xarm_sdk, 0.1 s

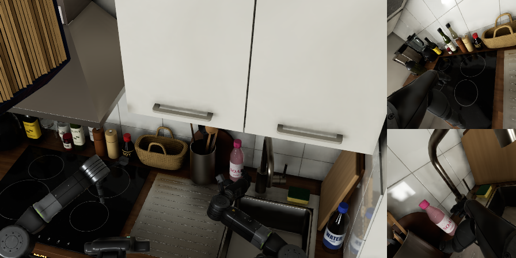R 399 -602 1038, 90 -29 -32, -31 -95 0, 77, tips 15 1 124, 21 93 125, 4 93 125, -12 93 122, -27 93 108. L 494 -92 1145, 0 0 -100, -100 0 0, 96, tips 15 12 123, 21 -106 124, 4 -106 125, -13 -107 122, -28 -104 102. Camera -630 154 2363, 66 -37 -65, -49 -87 0
right.set_servo_cartesian([399.4, -601.7, 1037.5, -179.9, -71.4, -18.0])
right.set_gripper_position(678)
right.move_thumb(15.3, 1.3, 124.0)
right.move_index(20.9, 92.6, 125.3)
right.move_middle(4.1, 93.0, 125.2)
right.move_ring(-12.2, 93.2, 121.5)
right.move_little(-27.5, 92.5, 108.0)
left.set_servo_cartesian([494.1, -92.5, 1144.7, 180.0, 0.1, -90.0])
left.set_gripper_position(850)
left.move_thumb(15.0, 12.0, 123.1)
left.move_index(21.1, -105.6, 124.2)
left.move_middle(4.0, -106.2, 125.3)
left.move_ring(-12.6, -106.9, 121.5)
left.move_little(-28.2, -104.4, 102.2)

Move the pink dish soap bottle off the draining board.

right.set_servo_cartesian([426.7, -628.8, 1026.3, -180.3, -72.0, -24.9])
right.move_thumb(15.4, 1.0, 124.0)
right.move_middle(4.1, 93.4, 125.2)
right.move_ring(-12.3, 94.0, 121.6)
right.move_little(-27.9, 94.6, 107.8)
left.set_servo_cartesian([494.8, -92.7, 1144.2, 179.9, 0.0, -90.0])
